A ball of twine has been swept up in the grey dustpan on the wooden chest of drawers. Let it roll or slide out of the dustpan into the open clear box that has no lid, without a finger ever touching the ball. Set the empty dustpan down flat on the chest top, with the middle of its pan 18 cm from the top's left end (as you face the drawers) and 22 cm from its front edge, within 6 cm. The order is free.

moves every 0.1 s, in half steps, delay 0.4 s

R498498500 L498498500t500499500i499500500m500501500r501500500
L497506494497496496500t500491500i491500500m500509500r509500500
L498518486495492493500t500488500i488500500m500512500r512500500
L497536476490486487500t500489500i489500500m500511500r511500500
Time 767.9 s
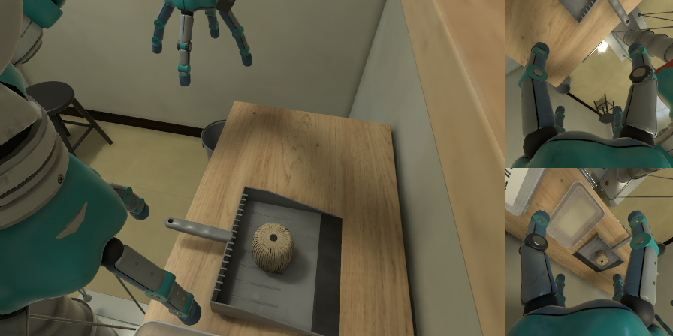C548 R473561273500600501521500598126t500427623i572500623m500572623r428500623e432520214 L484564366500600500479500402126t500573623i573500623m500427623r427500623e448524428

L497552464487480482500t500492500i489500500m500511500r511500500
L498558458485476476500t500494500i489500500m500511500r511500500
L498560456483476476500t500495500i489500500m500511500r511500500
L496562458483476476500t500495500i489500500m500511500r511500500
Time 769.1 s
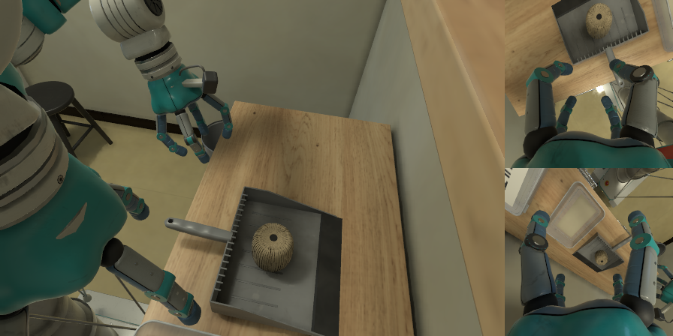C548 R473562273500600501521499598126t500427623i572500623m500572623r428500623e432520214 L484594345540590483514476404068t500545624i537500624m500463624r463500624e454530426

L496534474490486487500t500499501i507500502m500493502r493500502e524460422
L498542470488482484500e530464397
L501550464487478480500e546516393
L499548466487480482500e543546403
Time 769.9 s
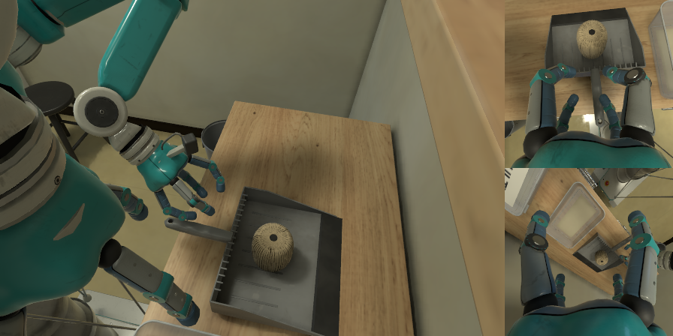C548 R473562273500600501521499598126t500427623i572500623m500572623r428500623e432520214 L484615330567572483529453417054t500535623i533500623m500467623r467500623e472533396

hold
L500498500
L504510497
L507524495
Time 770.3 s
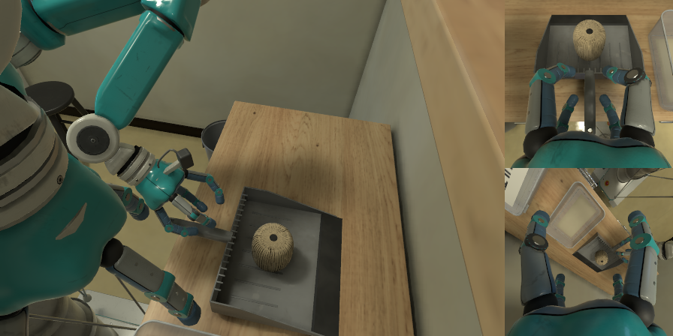C548 R473561273500600501521499598126t500427623i572500623m500572623r428500623e432520214 L484619327572568484532448421055t500535623i534500623m500466623r466500623e476540386

L507536495
L504542497500498500500
L500546500e509540481
L498546500500500500500
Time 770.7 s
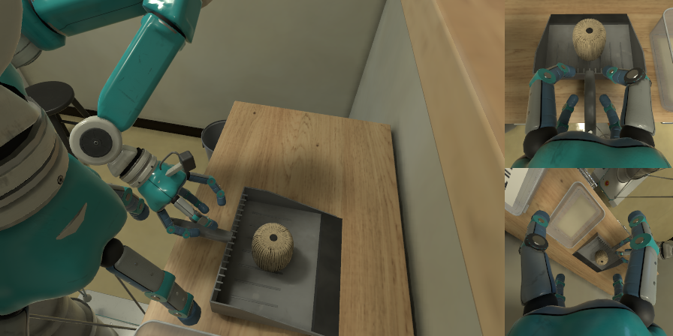C548 R473562273500600501521499598126t500427623i572500623m500572623r428500623e432520214 L485621327571568484531448420055t500535623i534500623m500466623r466500623e476540386

L498538500
L498528500
L498514500
hold
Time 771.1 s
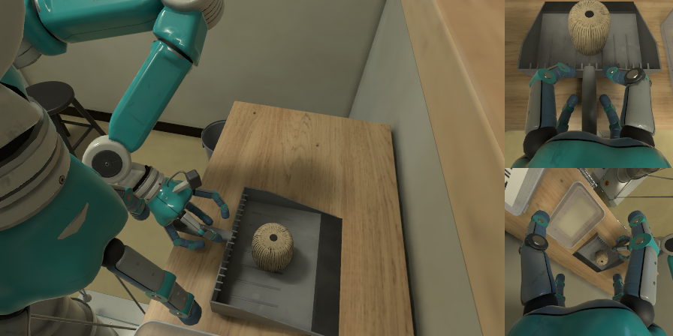C548 R473562273499600501521500598126t500427623i572500623m500572623r428500623e432520214 L486631326572568485532448421055t500535623i534500623m500466623r466500623e478548383

hold
hold
hold
L498494500
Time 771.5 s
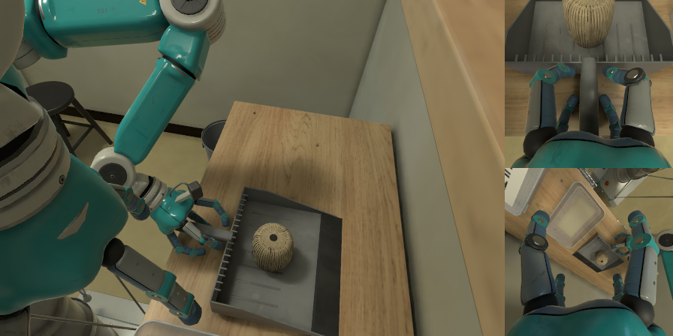C548 R473562273499600501521499598126t500427623i572500623m500572623r428500623e432520214 L486636326571568484532449420055t500535623i534500623m500466623r466500623e479554382

hold
hold
L498496500
hold
hold
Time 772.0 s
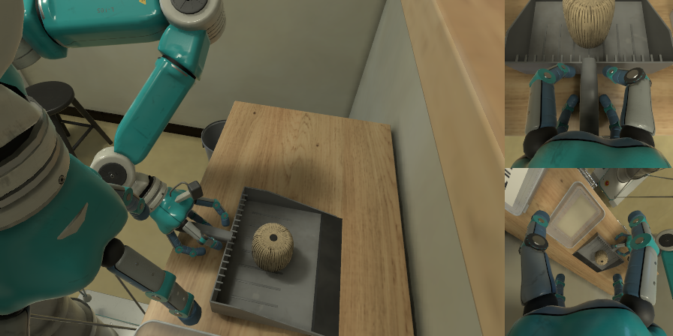C548 R473562273499600501521500598126t500427623i572500623m500572623r428500623e432520214 L486636326571568484532449420055t500535623i534500623m500466623r466500623e479554382

Lt500495500i495500500m500505500r505500500
hold
Lt500495500i495500500m500505500r505500500
Lt500495500i495500500m500505500r505500500
Lt500495500i495500500m500505500r505500500
Lt500495500i495500500m500505500r505500500
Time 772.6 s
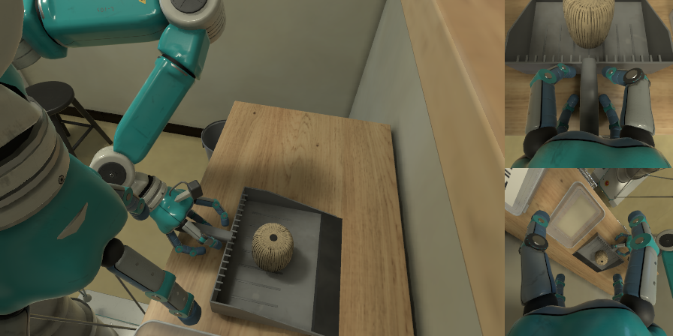C548 R473562273499600501521500598126t500427623i572500623m500572623r428500623e432520214 L486636326571568485532449420048t500531623i531500623m500469623r469500623e479554382

Lt500495500i495500500m500506500r505500500
Lt500495500i495500500m500506500r505500500
Lt500500499i494500500m500506500r506500500
Li500500499m500506500r506500500
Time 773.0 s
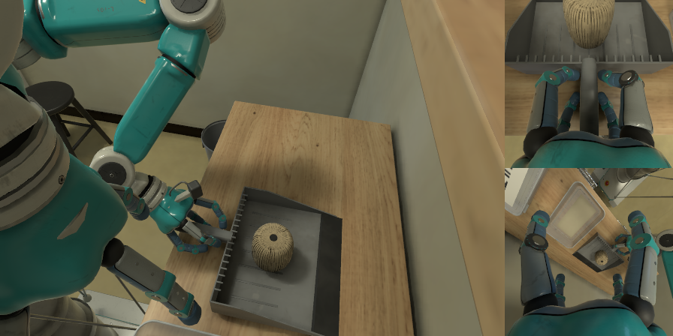C548 R473562273499600501521500598126t500427623i572500623m500572623r428500623e432520214 L486636326571568485532449420037t500525623i525500623m500475623r475500623e479554382

Li500500499m500506500r506500500
Lm500506500r506500500
Lt500501501m500506500r506500500
Lm500506500r506500500
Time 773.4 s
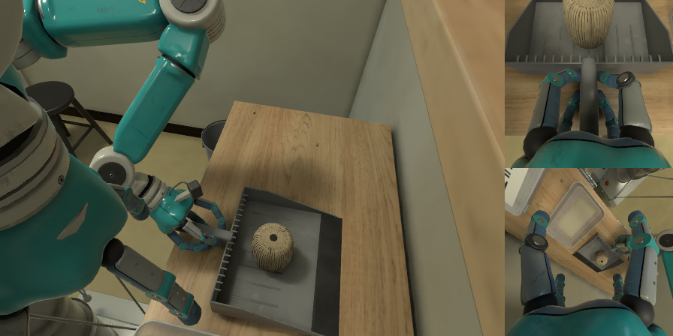C548 R473562273499600501521500598126t500427623i572500623m500572623r428500623e432520214 L486636326571568485532449420030t500524623i523500624m500481624r480500623e479554382

Lm500506499r506500499
Lm500507500r506500500
Lm500502500
Lt500489495i486500494m500514491r514500491
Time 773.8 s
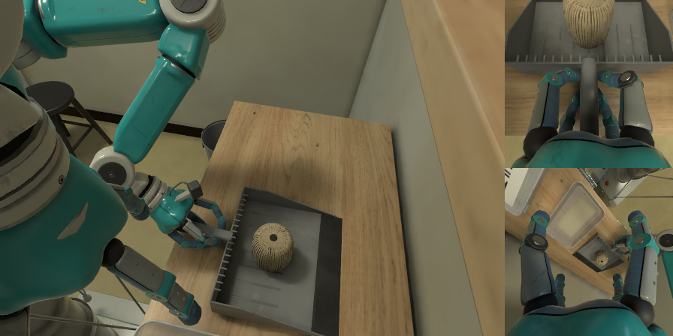C548 R473562273499600501521500598126t500427623i572500623m500572623r428500623e432520214 L486636326571568485532449420024t500525623i524500623m500487624r487500624e479554382

Lt500481491i476500487m500523482r523500482
Lt500476487i468500480m500530474r530500474
L498492500r527500476
L496482501500500498500r527500477
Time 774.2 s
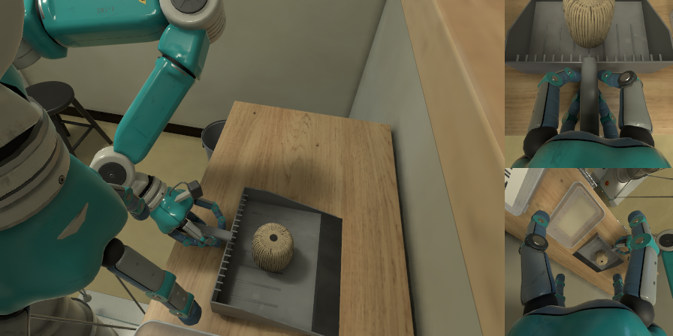C548 R473562273499600501521500598126t500427623i572500623m500572623r428500623e432520214 L486636326571568485532449420017t500524623i522500623m500493623r492500623e479554382

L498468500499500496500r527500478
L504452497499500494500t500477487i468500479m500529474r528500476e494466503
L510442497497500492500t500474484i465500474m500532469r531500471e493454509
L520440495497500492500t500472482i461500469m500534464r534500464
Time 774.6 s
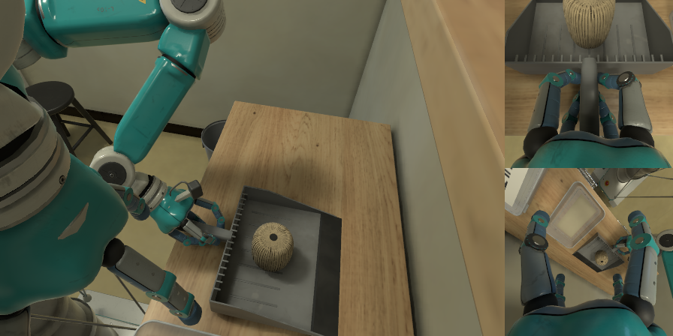C548 R473562273499600501521500598126t500427623i572500623m500572623r428500623e432520214 L486635326571568485532449420013t500521622i520500622m500495621r494500621e479554382

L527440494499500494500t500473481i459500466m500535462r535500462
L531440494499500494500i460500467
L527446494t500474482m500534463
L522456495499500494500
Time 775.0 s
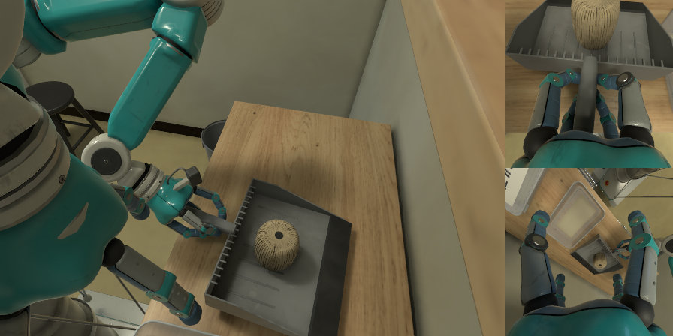C548 R473561273499600501521499598126t500427623i572500623m500572623r428500623e432520214 L488626326573566484531447421010t500519621i521500622m500496621r495500621e478547383

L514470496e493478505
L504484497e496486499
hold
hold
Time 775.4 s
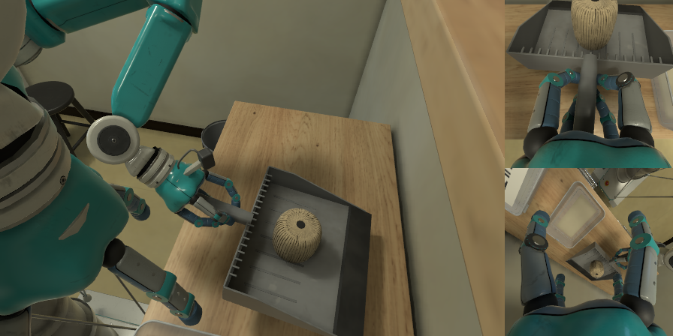C548 R473562273499600501521500598126t500427623i572500623m500572623r428500623e432520214 L495614324574565484530446421009t500519621i521500622m500496620r495500621e475537389

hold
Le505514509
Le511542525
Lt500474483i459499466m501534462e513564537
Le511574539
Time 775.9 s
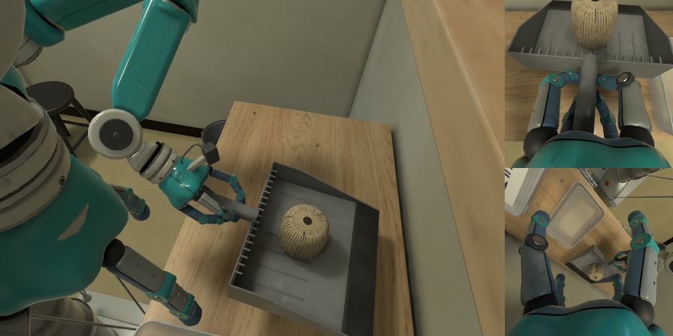C548 R473562273499600501521500598126t500427623i572500623m500572623r428500623e432520214 L496612324575565484529446421009t500519621i521500622m500496620r495500621e474535388

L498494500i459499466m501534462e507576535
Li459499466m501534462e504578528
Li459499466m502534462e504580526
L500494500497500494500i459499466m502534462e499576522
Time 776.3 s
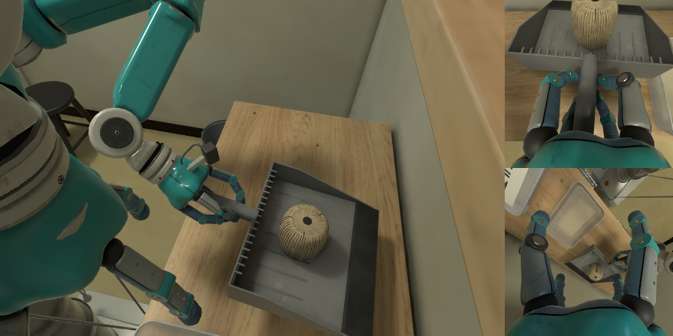C548 R473562273499600501521500598126t500427623i572500623m500572623r428500623e432520214 L496612324575565484530446421009t500519621i521500622m500496620r495500621e476546395

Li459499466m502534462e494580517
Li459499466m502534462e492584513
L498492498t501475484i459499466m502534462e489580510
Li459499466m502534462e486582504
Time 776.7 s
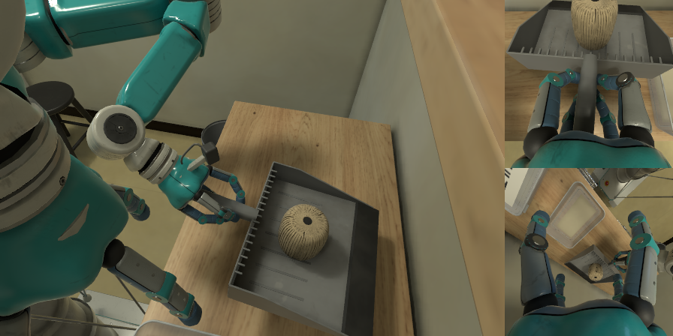C548 R473561273499600501521499598126t500427623i572500623m500572623r428500623e432520214 L496612324574565484530447421009t500519621i521500622m500496620r495500621e477558399

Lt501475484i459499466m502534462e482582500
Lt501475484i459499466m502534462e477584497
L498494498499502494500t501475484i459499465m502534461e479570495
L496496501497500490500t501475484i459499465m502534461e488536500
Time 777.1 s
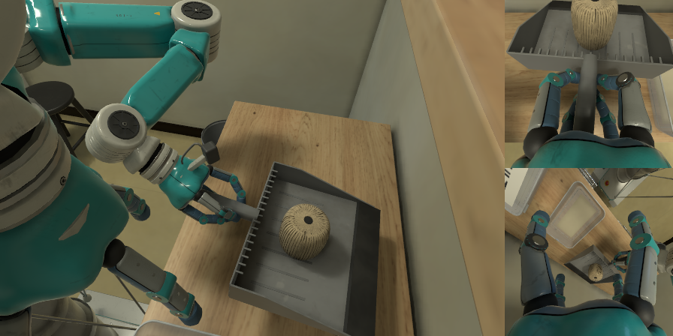C548 R473562273499600501521500598126t500427623i572500623m500572623r428500623e432520214 L496612324575565484530446421009t500519621i521500622m500496620r495500621e475575403

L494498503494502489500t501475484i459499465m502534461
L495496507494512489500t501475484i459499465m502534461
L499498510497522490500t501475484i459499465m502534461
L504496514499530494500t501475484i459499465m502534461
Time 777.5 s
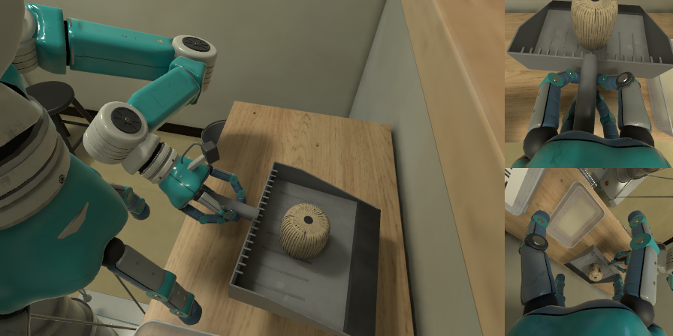C548 R473562273499600501521499598126t500427623i572500623m500572623r428500623e432520214 L496612324575564484529446421009t500519621i521500622m500496620r495500621e471592402

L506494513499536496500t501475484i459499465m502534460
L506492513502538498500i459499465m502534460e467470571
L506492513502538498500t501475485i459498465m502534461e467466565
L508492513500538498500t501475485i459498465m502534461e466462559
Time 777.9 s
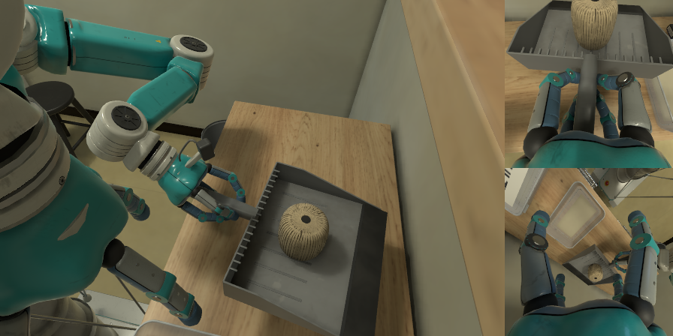C548 R473562273499600501521499598126t500427623i572500623m500572623r428500623e432520214 L496613325577559476520442421009t500519621i521500622m500496620r495500621e468592408

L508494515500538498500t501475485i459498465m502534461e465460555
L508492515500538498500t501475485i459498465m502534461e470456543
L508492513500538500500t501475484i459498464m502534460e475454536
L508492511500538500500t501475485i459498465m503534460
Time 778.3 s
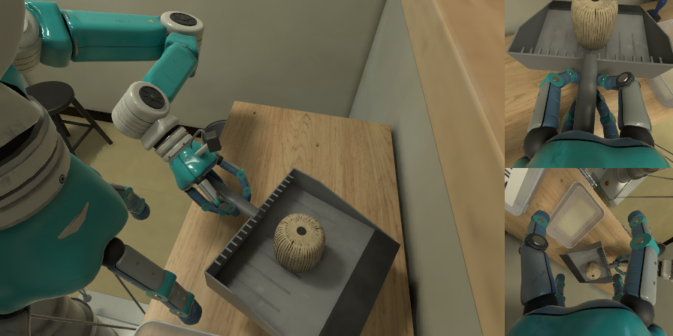C548 R473562273499600501521499598126t500427623i572500623m500572623r428500623e432520214 L498612327567560457497444417009t500519621i521500622m500496620r495500621e463585423

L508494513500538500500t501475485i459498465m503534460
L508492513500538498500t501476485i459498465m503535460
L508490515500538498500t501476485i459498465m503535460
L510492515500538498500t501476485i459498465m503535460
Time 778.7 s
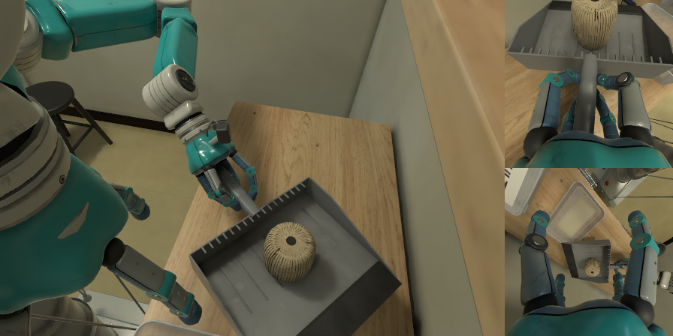C548 R473562273499600501521500598126t500427623i572500623m500572623r428500623e432520214 L500612330552561441474445421009t500519621i521500622m500496620r495500621e457575433

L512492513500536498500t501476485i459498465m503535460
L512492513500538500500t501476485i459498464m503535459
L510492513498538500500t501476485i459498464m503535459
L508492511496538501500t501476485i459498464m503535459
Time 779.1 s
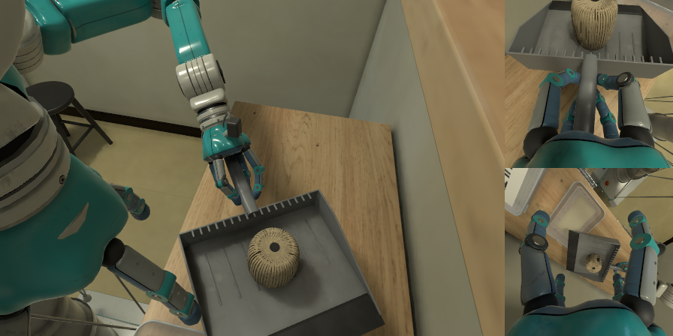C548 R473562273499600501521500598126t500427623i572500623m500572623r428500623e432520214 L502611333530563429451446432009t500519621i521500622m500497620r495500621e455563435

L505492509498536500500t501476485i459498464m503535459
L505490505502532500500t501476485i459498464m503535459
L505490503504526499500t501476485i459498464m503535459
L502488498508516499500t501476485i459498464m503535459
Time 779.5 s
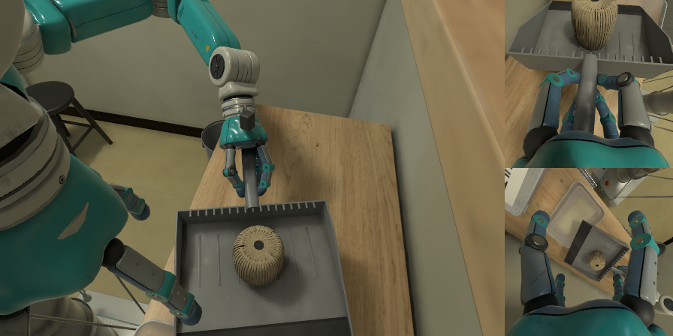C548 R473562273499600501521499598126t500427623i572500623m500572623r428500623e432520214 L504611335512564424436446445009t500519621i521500622m500497620r495500621e456565434

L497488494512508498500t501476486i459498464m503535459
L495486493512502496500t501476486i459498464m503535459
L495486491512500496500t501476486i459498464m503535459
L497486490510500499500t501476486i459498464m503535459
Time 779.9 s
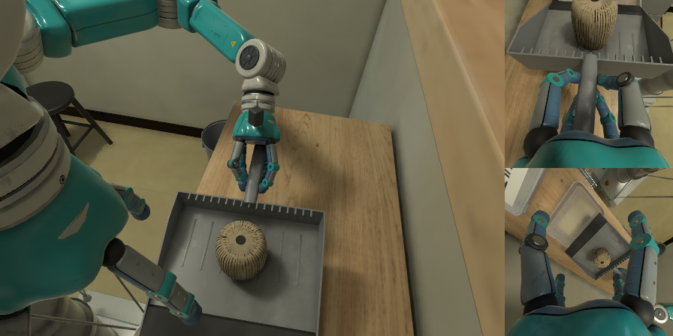C548 R473562273499600501521500598126t500427623i572500623m500572623r428500623e432520214 L505610337492566426425447461009t500519621i521500622m500497620r495500621e460569429

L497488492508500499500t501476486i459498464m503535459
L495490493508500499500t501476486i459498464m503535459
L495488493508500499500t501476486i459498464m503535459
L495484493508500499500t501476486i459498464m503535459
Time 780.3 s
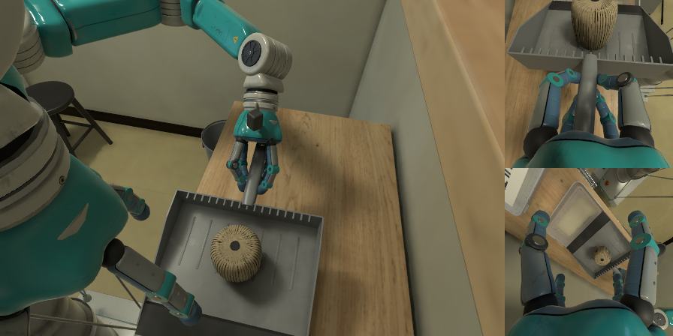C548 R473562273499600501521500598126t500427623i572500623m500572623r428500623e432520214 L505608335493574433423453457009t500519621i521500622m500497620r495500621e462566427

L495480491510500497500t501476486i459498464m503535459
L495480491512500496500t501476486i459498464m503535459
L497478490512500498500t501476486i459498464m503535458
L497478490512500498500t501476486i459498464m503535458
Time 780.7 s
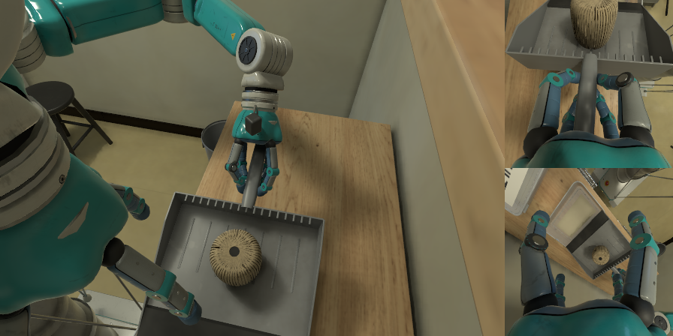C548 R473562273499600501521500598126t500427623i572500623m500572623r428500623e432520214 L505606333493578438422457454009t500519622i521500622m500497620r495500621e464563425

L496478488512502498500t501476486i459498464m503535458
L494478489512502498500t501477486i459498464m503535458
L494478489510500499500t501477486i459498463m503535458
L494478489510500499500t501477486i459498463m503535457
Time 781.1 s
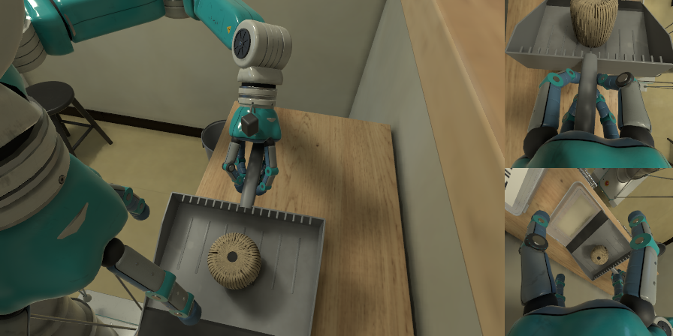C548 R473562273499600501521500598126t500427623i572500623m500572623r428500623e432520214 L504603331495582444422462451009t500519622i521500622m500497620r495500621e466560422

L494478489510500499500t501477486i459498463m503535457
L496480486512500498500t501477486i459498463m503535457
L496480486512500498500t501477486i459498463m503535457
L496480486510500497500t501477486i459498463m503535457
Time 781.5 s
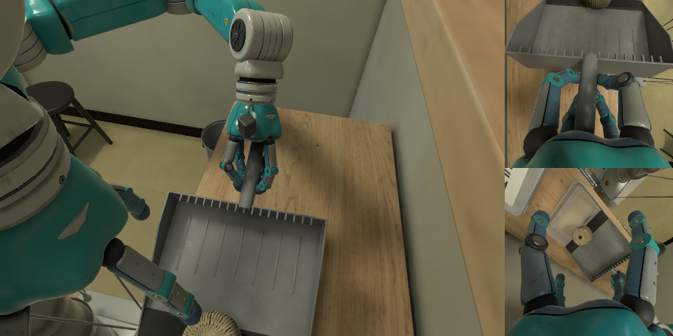C548 R473562273499600501521500598126t500427623i572500623m500572623r428500623e432520214 L503598329496587451421467448009t500519621i521500622m500497620r495500621e469555417

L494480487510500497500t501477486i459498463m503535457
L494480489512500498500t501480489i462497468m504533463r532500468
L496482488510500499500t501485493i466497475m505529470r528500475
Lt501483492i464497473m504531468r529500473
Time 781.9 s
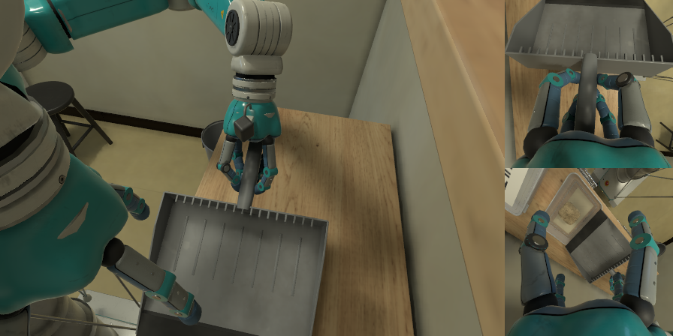C548 R473562273499600501521500598126t500427623i572500623m500572623r428500623e432520214 L503595327497590457421472446009t500519621i521500622m500497620r495500621e470552414

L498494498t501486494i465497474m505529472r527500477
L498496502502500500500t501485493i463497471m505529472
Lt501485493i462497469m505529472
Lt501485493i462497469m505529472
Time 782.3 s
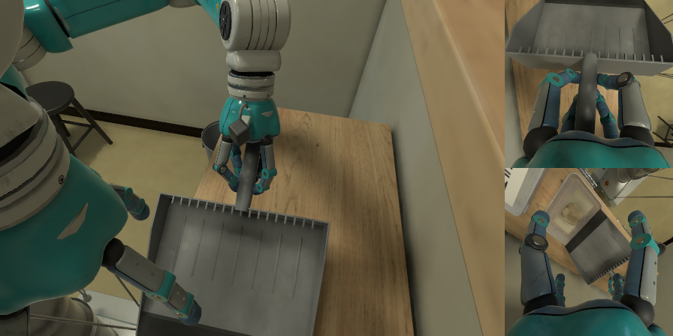C548 R473562273499600501521500598126t500427623i572500623m500572623r428500623e432520214 L502592324498593463420476444010t500520622i521500622m500496620r495500621e472549409

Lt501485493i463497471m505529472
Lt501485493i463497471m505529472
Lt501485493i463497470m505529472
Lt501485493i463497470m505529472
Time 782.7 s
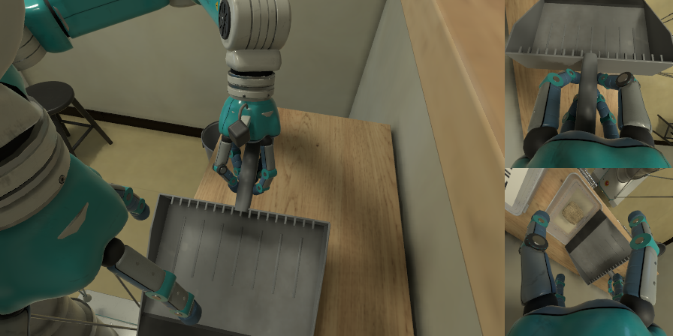C548 R473562273499600501521499598126t500427623i572500623m500572623r428500623e432520214 L502591324498593464420477444010t500520622i521500622m500496620r495500621e472549408

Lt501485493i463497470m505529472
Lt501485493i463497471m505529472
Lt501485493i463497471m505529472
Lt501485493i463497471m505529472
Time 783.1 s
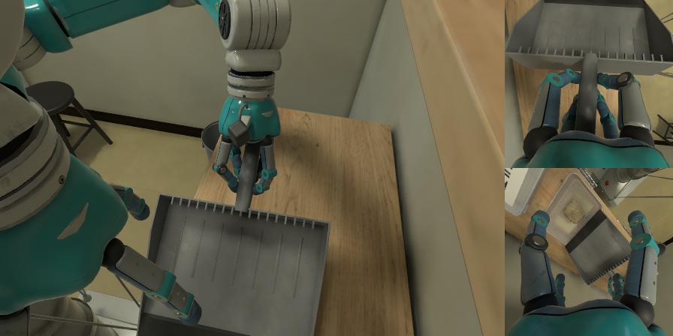C548 R473562273499600501521500598126t500427623i572500623m500572623r428500623e432520214 L502591324498593464420477444010t500520622i521500622m500496620r495500621e472549408

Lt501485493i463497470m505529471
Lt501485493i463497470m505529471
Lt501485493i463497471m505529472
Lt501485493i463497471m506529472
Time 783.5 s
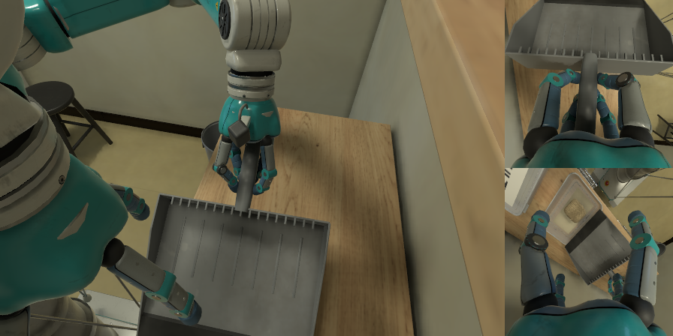C548 R473562273499600501521500598126t500427623i572500623m500572623r428500623e432520214 L502591324498593464420477444010t500520622i521500622m500496620r495500621e472549408

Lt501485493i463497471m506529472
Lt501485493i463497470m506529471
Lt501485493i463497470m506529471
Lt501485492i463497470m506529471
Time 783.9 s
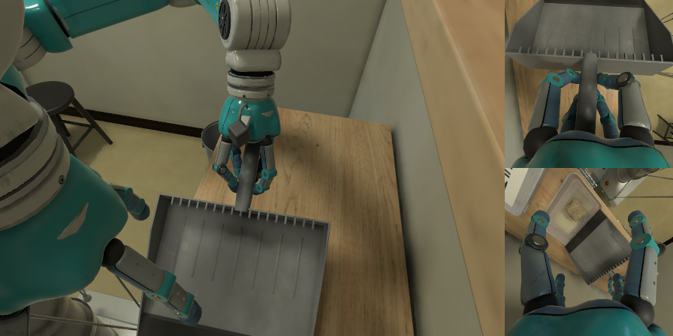C548 R473562273499600501521500598126t500427623i572500623m500572623r428500623e432520214 L502591324498593464420477444010t500520622i521500622m500496620r495500621e472549408

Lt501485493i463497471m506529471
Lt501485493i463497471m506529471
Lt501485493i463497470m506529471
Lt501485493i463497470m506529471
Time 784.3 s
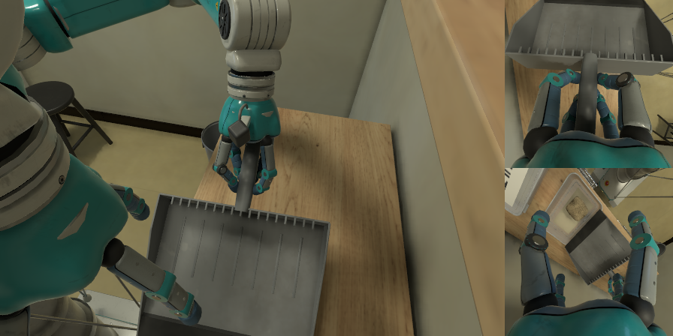C548 R473562273499600501521500598126t500427623i572500623m500572623r428500623e432520214 L502591324498593464420477444010t500520622i521500622m500496620r495500621e472549408

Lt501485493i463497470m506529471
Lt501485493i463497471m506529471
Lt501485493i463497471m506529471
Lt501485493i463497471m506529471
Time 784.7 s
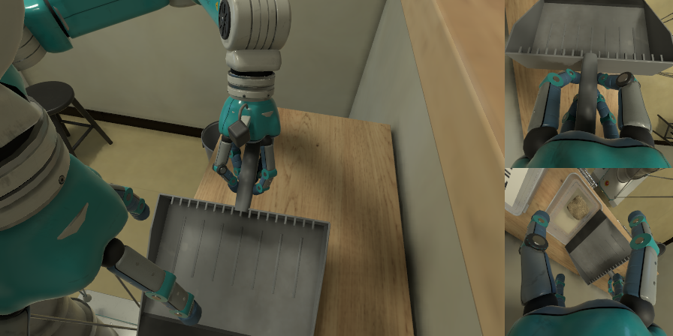C548 R473562273499600501521500598126t500427623i572500623m500572623r428500623e432520214 L502591324498593464420477444010t500520622i521500622m500496620r495500621e472549408

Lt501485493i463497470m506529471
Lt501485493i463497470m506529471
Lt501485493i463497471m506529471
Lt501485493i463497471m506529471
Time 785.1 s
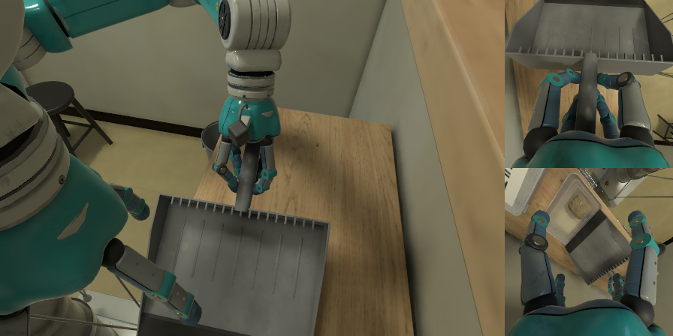C548 R473562273499600501521500598126t500427623i572500623m500572623r428500623e432520214 L502591324498593464420477444010t500520622i521500622m500496620r495500621e472549408

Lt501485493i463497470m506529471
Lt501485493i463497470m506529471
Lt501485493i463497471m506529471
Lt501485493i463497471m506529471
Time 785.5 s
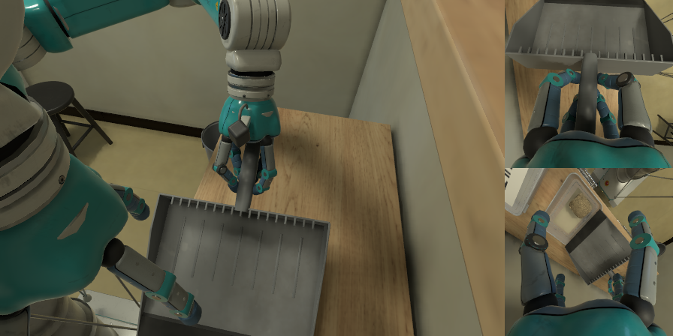C548 R473562273499600501521500598126t500427623i572500623m500572623r428500623e432520214 L502591324498593464420477444010t500520622i521500622m500496620r495500621e472549408

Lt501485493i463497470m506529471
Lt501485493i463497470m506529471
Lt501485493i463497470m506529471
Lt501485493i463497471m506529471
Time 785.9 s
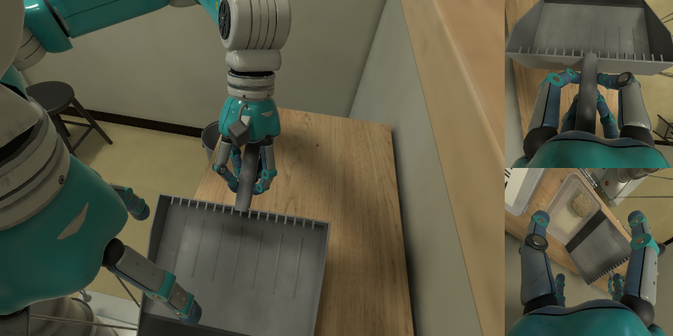C548 R473562273499600501521500598126t500427623i572500623m500572623r428500623e432520214 L502591324498593464420477444010t500520622i521500622m500496620r495500621e472549408

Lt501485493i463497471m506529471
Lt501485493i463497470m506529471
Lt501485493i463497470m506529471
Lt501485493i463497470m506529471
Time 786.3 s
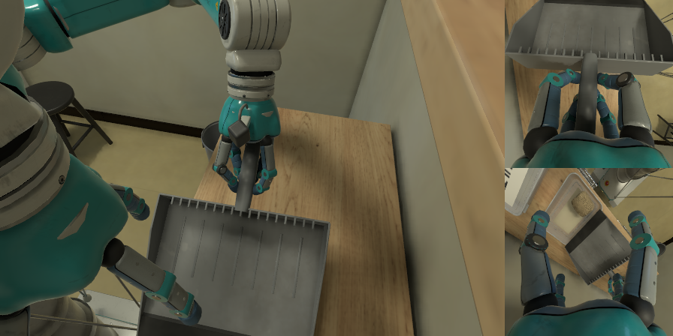C548 R473562273499600501521500598126t500427623i572500623m500572623r428500623e432520214 L502591324498593464420477444010t500520622i521500622m500496620r495500621e472549408

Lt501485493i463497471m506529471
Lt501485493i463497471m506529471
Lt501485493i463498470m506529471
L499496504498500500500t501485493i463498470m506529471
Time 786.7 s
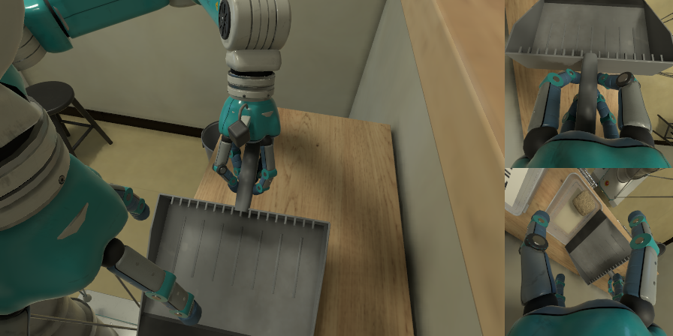C548 R473562273499600501521500598126t500427623i572500623m500572623r428500623e432520214 L502591324498593464420477444010t500520622i521500622m500496620r495500621e472549408

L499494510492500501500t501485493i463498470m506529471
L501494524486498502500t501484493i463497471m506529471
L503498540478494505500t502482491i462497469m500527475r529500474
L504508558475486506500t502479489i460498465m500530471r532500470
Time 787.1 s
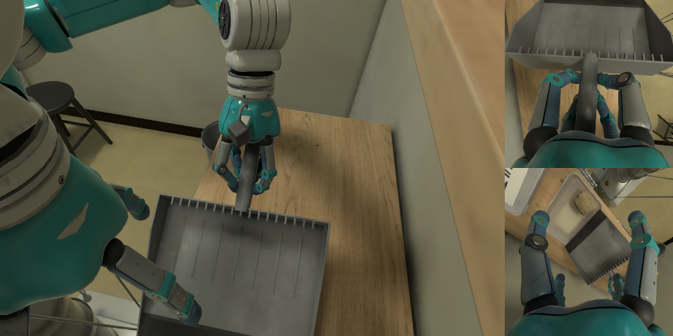C548 R473562273499600501521499598126t500427623i572500623m500572623r428500623e432520214 L502591324498593464420477444010t500520622i521500622m500496620r495500621e472549408

L504524576476478503500t502477486i458498460m500533466r534500465
L502538589478472499500t502475485i459498461m500534463r535500462
L501544595478468499500t502476485i459498462
L501542595478466501500t502476485i459497462m499534461
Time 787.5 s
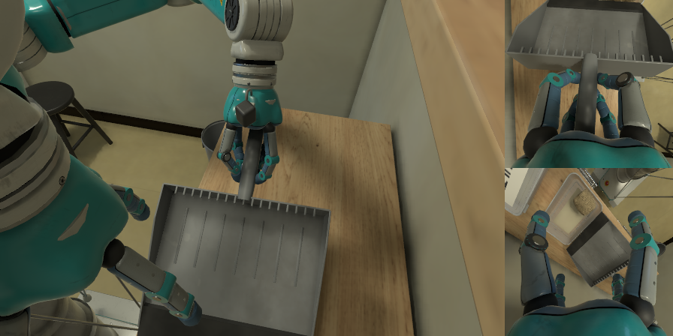C548 R473562273499600501521499598126t500427623i572500623m500572623r428500623e432520214 L504592330497588453423468445010t500520622i521500622m500496620r495500621e469551415

L503540594480468499500t502476485i459497462m499534461e418494564
L503540596482468498500t502476485i459497462m499534461
L503538596486466498500t502476486i459497463m499534461
L503536598488464498500t502476486i459497463m499534461
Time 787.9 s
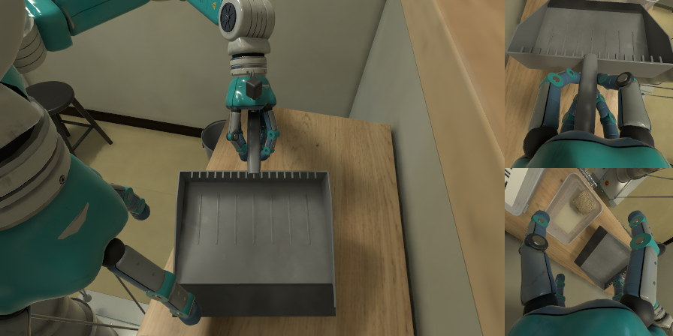C548 R473562273499600501521499598126t500427623i572500623m500572623r428500623e432520214 L505602351511579439438457434009t500519622i521500622m500497620r495500621e451556438

L504534600490464497500t502476486i459497463m499534461
L504532600491464495500t502476486i459497462m499534460
L504532600493466495500t502476486i459497462m499535460
L506532600494466497500t502476486i459497463m499535460
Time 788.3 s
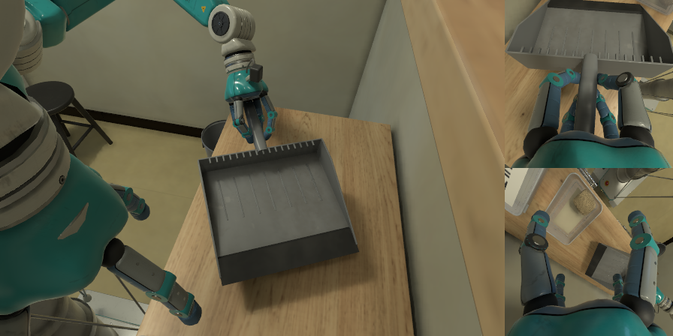C548 R473562273499600501521499598126t500427623i572500623m500572623r428500623e432520214 L507610370526572436453452426009t500519622i521500622m500497620r495500621e439554446

L505532598494464497500t502476486i459497463m499535460
L504532588494468497500t502477486i459497462m499535459
L504534572494474497500t502477486i459497462m499535459
L503538552495480497500t502477486i459497462m499535459
